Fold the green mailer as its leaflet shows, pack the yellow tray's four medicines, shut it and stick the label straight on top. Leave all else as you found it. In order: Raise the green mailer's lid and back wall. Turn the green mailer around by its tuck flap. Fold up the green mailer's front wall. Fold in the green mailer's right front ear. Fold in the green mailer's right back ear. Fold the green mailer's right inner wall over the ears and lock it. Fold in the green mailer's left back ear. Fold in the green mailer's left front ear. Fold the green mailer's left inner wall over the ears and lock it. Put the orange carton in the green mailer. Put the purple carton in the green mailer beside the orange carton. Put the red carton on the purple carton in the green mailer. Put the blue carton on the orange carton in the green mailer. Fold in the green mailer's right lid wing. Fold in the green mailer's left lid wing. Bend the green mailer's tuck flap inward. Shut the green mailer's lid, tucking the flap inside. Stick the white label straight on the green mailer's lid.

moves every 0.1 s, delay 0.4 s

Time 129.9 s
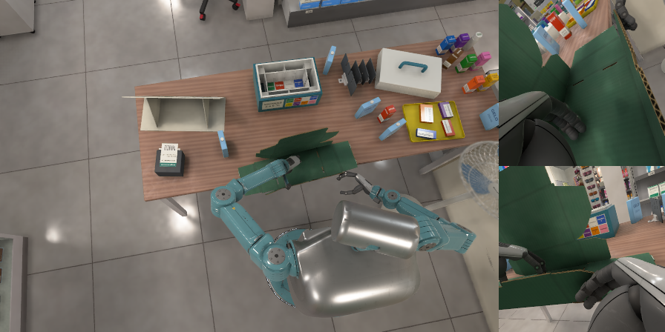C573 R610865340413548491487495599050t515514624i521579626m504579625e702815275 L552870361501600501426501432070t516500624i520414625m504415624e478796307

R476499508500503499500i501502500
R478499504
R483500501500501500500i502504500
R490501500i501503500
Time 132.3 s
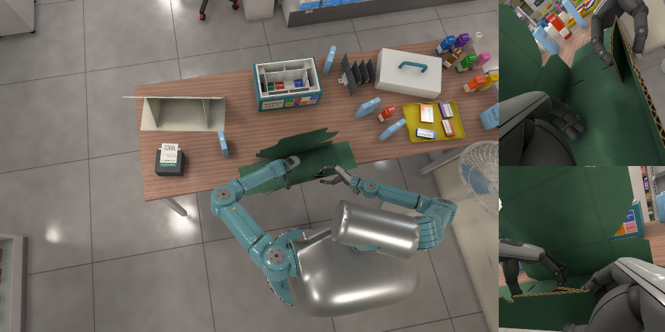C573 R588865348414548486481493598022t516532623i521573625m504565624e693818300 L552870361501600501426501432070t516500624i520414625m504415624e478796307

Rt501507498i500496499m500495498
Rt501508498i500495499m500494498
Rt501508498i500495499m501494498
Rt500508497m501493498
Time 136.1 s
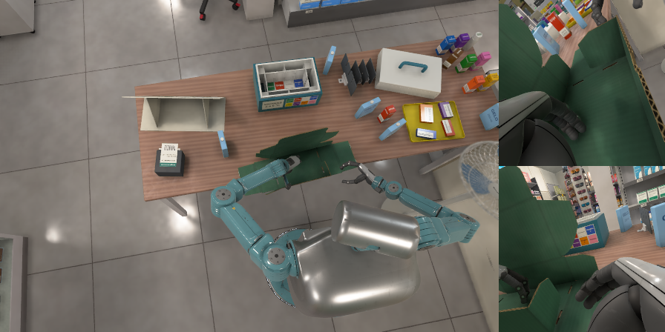C573 R612860350413549497494496600050t516514624i521579625m504580625e704810283 L552870361501600501426501432070t516500624i520414625m504415624e478796307

R509480546500497495500
R509478551500497495500
R509477553500497495500
R506476552500496495500
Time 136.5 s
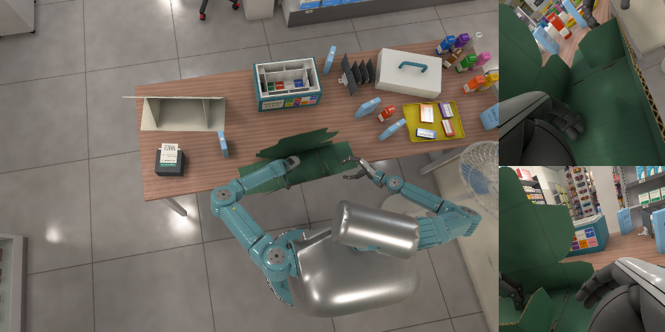C573 R614857357414551495492495600050t516514624i521579625m504580625e705807289 L552870361501600501426501432070t516500624i520414625m504415624e478796307

R502476552500496494500
R498477553500496494500
R493479553500496495500
R485485552500496496500e467500538
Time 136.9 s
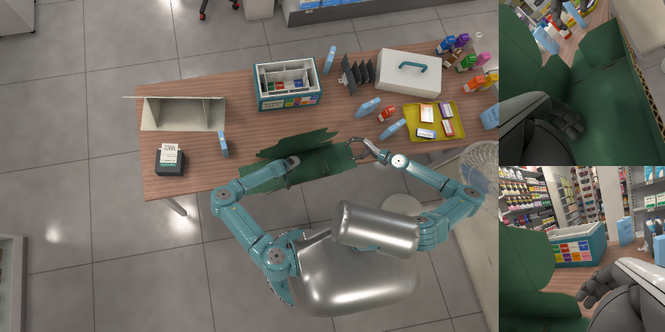C573 R618847377418557491487496599050t516514624i521579625m504580625e705796306 L552870361501600501426501432070t516500624i520414625m504415624e478796307

R478493548500495496500
R471512534500495498500
R469532517500495500500
R474546503501497502500
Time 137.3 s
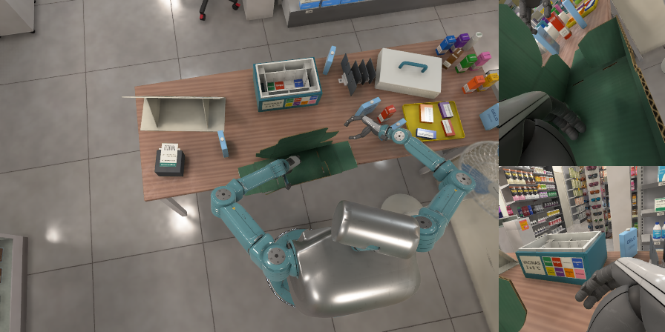C573 R617838399423563485480498598050t516514624i521579625m504580625e696794320 L552870361501600501426501432070t516500624i520414625m504415624e478796307

R480550494501498503500
R487545491500499503500
R492535492500500503500
R493522495499500505500
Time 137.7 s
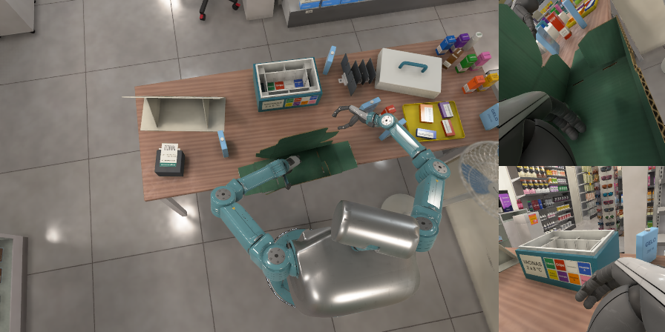C573 R605845410426564479472499596050t516514624i521579625m504580625e679799333 L552870361501600501426501432070t516500624i520414625m504415624e478796307

R492513497498500508500
R489510495497500512500
R488511491496500514500
R494508485497499510500
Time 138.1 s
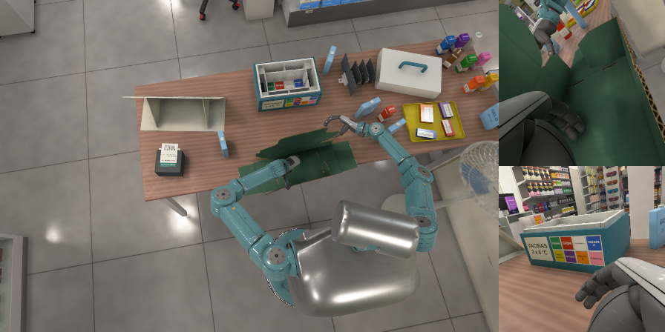C573 R600861406423560478470497595050t516514624i521579625m504580625e669811331 L552870361501600501426501432070t516500624i520414625m504415624e478796307

R501504480e517507487
R502502477499498501500e524503486
R499501476499497500500t499499500
R494501478500496500500
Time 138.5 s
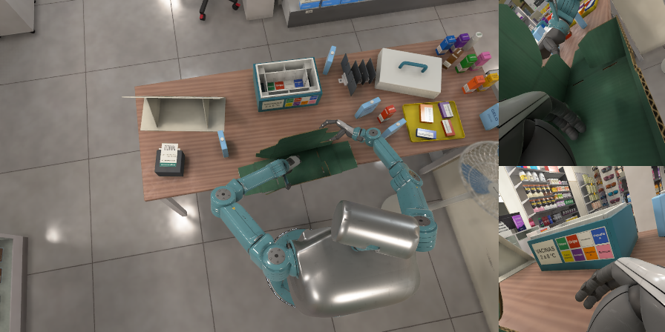C573 R595865402414545476471496595050t516515624i521579625m504580625e662817329 L552870361501600501426501432070t516500624i520414625m504415624e478796307

R490501479500496500500
R485502481500496499500t500494501
R481501485500496499500
R482501491t501495501
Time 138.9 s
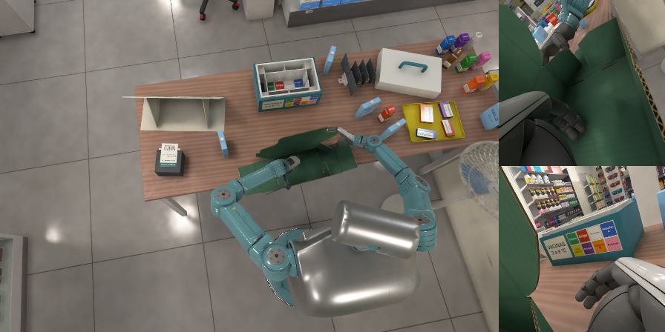C573 R595865392414544473468496595046t515518624i521579625m504580625e669819323 L552870361501600501426501432070t516500624i520414625m504415624e478796307

R485501495
R492501498500499500500
Rt502500500
R499501502
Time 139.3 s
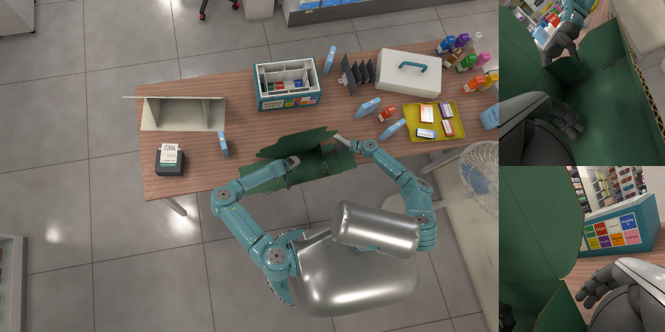C573 R589865384416545468462495593051t514514625i521579625m504580625e672820321 L552870361501600501426501432070t516500624i520414625m504415624e478796307

Rt502501499
Rt501502499
hold
hold
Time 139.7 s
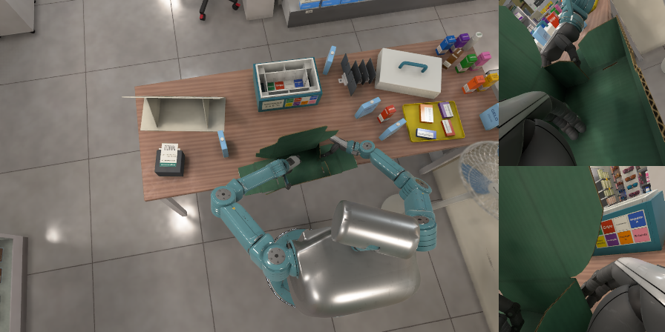C573 R586865383417545467461495592053t515512625i521579625m504580625e671821321 L552870361501600501426501432070t516500624i520414625m504415624e478796307

Rt500502500
Rt500504500i500497500m500497500
R498502501500501500500t499509500i500491500m500491500 L498517497
R495502501500503501500t499512500i500488500m500488500 L498515497
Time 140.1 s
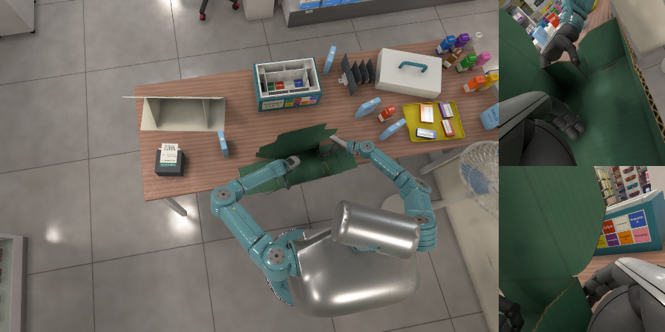C573 R586865383417545467461495592052t516513624i521579625m504580625e671821321 L552870361501600501426501432070t516500624i520414625m504415624e478796307

R493502500500504501500t500511500i500501500m500488500 L498513498
R491501499500504501500t501510500m500501500 L499511498
R489501498500504501500t501501499i500496499m500499499 L499509499
R489502499500504501500t501506498i500489498m500496498 L499507499
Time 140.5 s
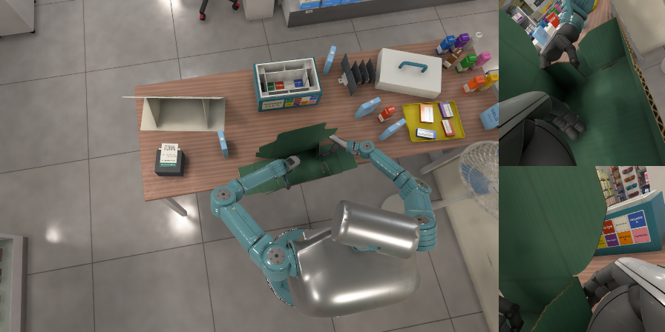C573 R585865383416545469463495593042t515517624i521575625m504574625e671821321 L552870360501600501426501432070t516500624i520414625m504415624e478796307

R490502499501504501500t501501499i500491499m500497499 L500505500
R491501499501504501500t501502500m500498500 L500504500
R492501499500504501500t501503500i500497500m500498500 L501502500
R494501499500503500500t501505499i500497500m500497500
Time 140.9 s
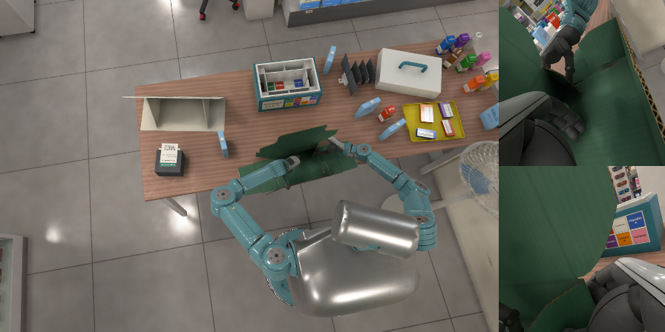C573 R582865383414543474469494595031t515525624i521572625m504570625e671823319 L552870360501600500426501432070t516499624i520414625m504414625e478796307

Rt501506499i500496500m500497500
R498501500t500506499i500495500m500497500 L500502500
Rt500506499i500494499m500496499
Rt500507499i500493499m500495499
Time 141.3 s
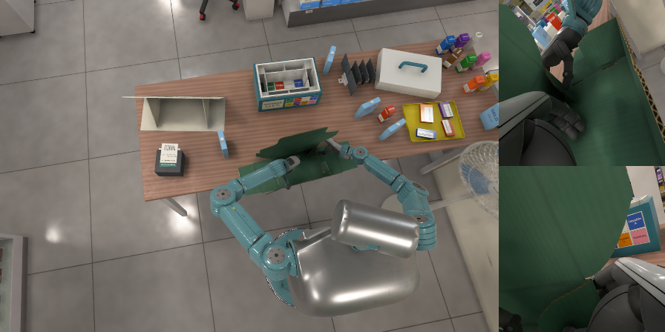C573 R578865383412542480474493596023t515528623i521566624m504567624e670824318 L552870360500600500426500432069t516497625i521412625m504414625e478796307

Rt501508498i500493498m500495499
Rt501508498i500493498m500495499
Rt501509498i499492498m500495499
Rt500508498m500495499
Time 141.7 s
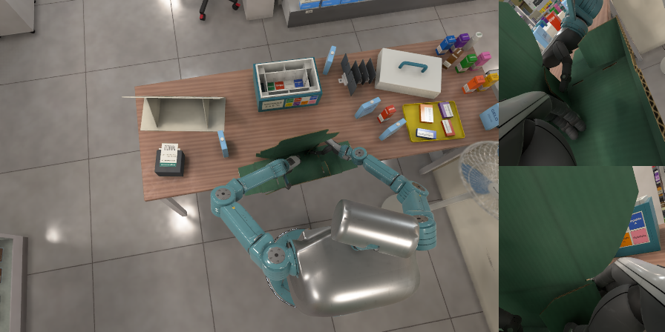C573 R578865384412543480475493597015t515533623i521563625m504563624e669824318 L552870360500600500426500432068t516497625i521412625m504414625e478796307

Rt500503500i500497500m500497500
Rt500505498i500496499m500496499
Rt500507497i500494498
Rm500496498
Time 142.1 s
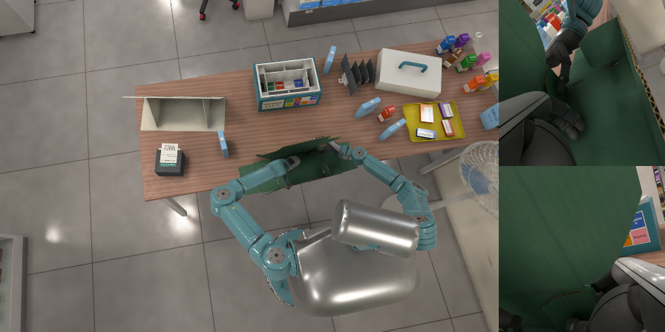C573 R578865383412543480475493597005t516538622i521558624m504559624e669824318 L552870360500600500426500433068t515496625i521412625m504414625e478796307

Rt501509497i500493498m501494498
R500501499
R501501498500501500500 L500502500500501500500
R502501497500502500500t500508498m500494498 L501502500500502500500
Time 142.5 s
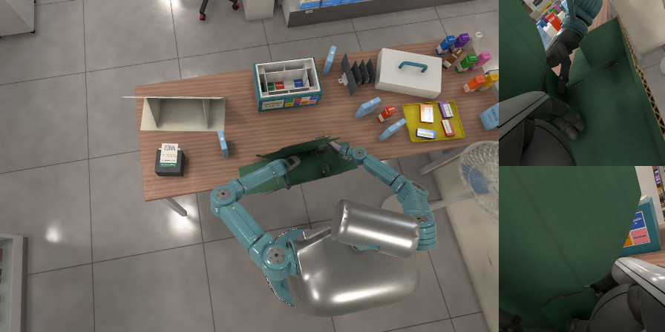C573 R578865383412543480475493597005t515538622i521557624m504559624e669824318 L552870360500600500426500433068t515496625i521412625m504414625e478796307

R503501496500503500500t500506498i499495498m500495498 L501502500500502500500
R504501495500503500500t500505499i499496499m500496499 L501502499500503500500
R504501495500503500500t500502500i500498500m500497499 L501502499500504500500
R504501495499503500500t499501500i500499500 L501502499500504501500
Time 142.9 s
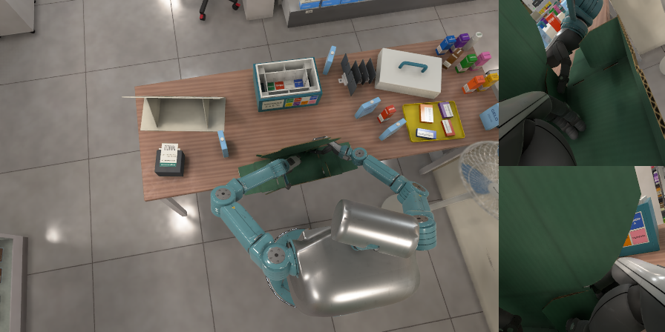C573 R578865383412543481476492597004t515538622i521556624m505558624e670825317 L552870360500600500426501433069t516497625i521412625m504414625e478796307

R503501496499503500500t499499500i501500500m500497499 L501502499
R503501497500502500500t499498500i500501500m500498499 L501502499499502500500
Rt500497500 L500504500
Rm499500500 L500507500
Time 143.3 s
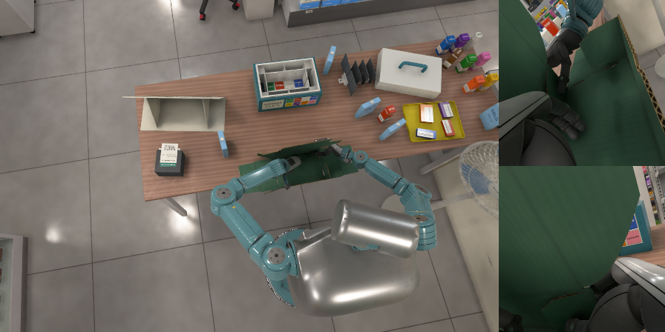C573 R580865381411543485480492598006t515537623i521557625m505558625e673825315 L553870360500600500423501437069t516497625i521412625m504413625e478795308

Rt500499501i500503501m499502501 L500511500
Ri500502501m500502501 L499514499
Rm500502500 L498517499
Rm500501500 L498519498
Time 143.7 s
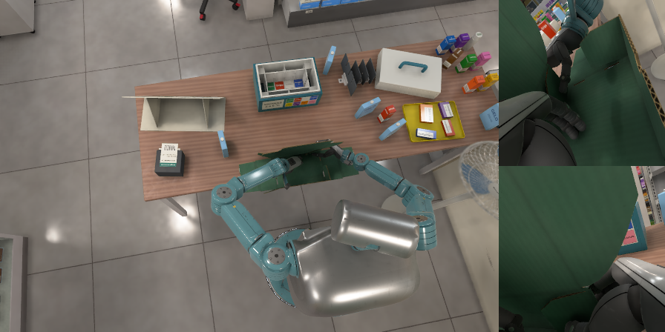C573 R580865380410543487483493598009t515534623i521558625m505558625e674825313 L553870360500600500421500439069t516497625i521412625m504414625e478794308

hold
hold
hold
Rm500499500
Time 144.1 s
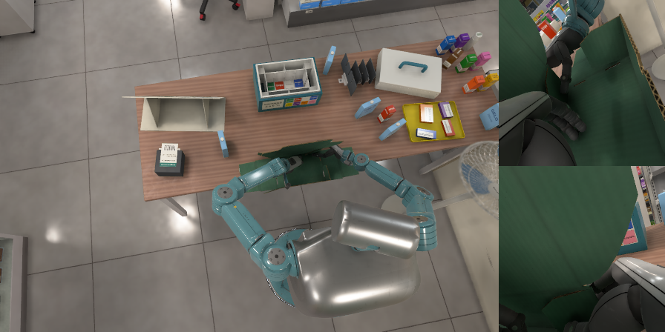C573 R581865380410543487483492598012t515533624i521560626m504561625e674825313 L554870360501600500421501439070t516499624i521414625m504415624e479794309

hold
R500500502
hold
hold
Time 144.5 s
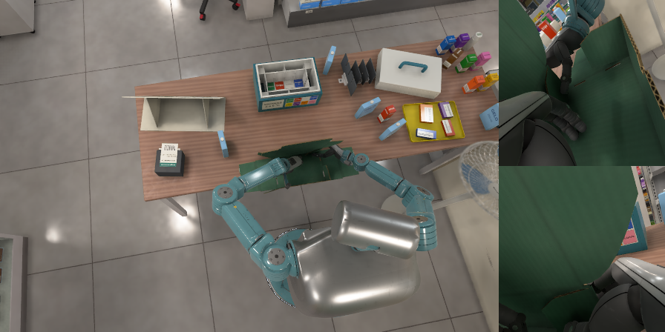C573 R581865380410543487483493598012t515534624i521560626m504561625e674825313 L554870360501600500421501439070t516500624i521414625m504416624e479795309

Rm500499499
Rt500499500i500500499
R501501501t500494500i500506499m501505499
R503500501499498500500t500488501i500512500m501513500
R506500501499497499500t501484500i500516500m501517500
